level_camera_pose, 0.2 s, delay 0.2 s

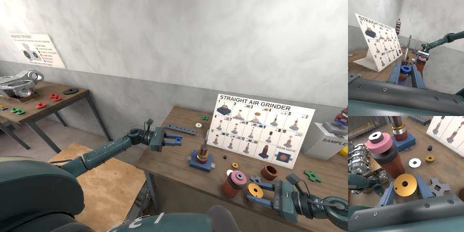R 316 521 188, -63 61 48, 61 1 79, 52. L 24 407 352, 99 0 -12, -12 0 -99, 27. Base. Camera 559, 0 61 80, 100 0 0
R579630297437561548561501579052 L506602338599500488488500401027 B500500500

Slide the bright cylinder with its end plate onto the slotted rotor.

R579626297437561548561501579042 L506602338599500488488500401000
